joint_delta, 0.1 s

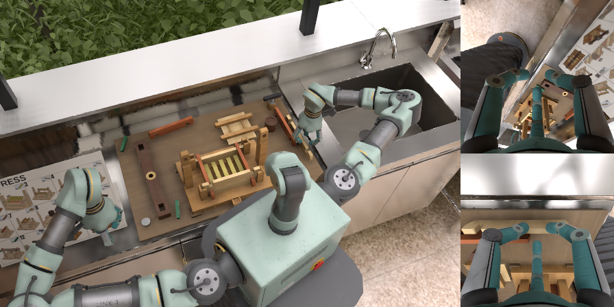R joints 104 82 -121 116 -121 89 53, 357 -453 76, 0 0 -100, -70 72 0, 33, tips 0 -24 147, 21 13 147, -21 12 147. L joints 114 71 -84 127 -117 137 54, 330 336 307, -1 0 -100, 71 71 0, 31, tips 0 24 147, 20 -12 147, -20 -12 147. Torso joints 402. Base. Camera -245 350 1352, 46 -34 -82, -59 -81 0

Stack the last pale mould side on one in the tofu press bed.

R472490494494500461524491t500505500i496497500m504497500 L500500500500500500500501t500500500i500500500m500500500 B500500500
